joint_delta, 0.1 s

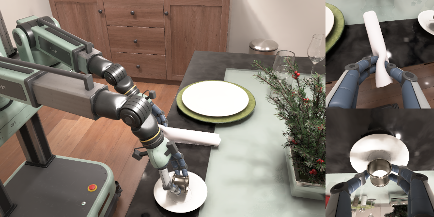R joints 13 90 180 7 -67 -106, 736 -298 55, 41 2 -91, -3 100 0, 42, tips 0 -30 145, 12 30 146, -12 28 146. L joints -25 82 34 -12 -41 108, 620 -54 31, 65 -15 -74, -22 -97 0, 6, tips 0 12 146, 12 -10 148, -12 -12 147. Torso joints 515. Camera 866 -854 684, -23 79 -56, 97 25 -5

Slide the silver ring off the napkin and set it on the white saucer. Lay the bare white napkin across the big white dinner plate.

R500499500499502500486t500513497i500491498m500490498 L500500500499500501494t500484493i500514494m500511495
